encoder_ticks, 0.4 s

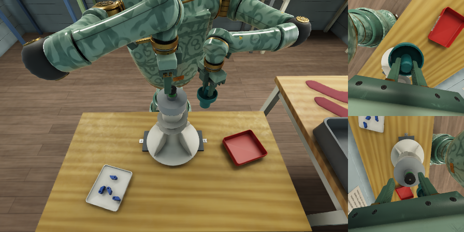R joints 105 37 -75 122 -121 132 141, 362 -131 428, -1 -2 -100, -98 19 0, 58. L joints 94 24 -89 125 125 -113 56, 336 56 298, 0 1 -100, 99 15 0, 26. Torso joints 335. Base. Camera 743 -247 794, -55 20 -81, 36 93 -1
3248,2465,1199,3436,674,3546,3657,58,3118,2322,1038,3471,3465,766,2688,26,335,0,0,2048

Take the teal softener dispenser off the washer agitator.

3231,2433,1214,3439,665,3547,3733,58,2933,2403,1006,3488,3254,783,2617,0,335,0,0,2048
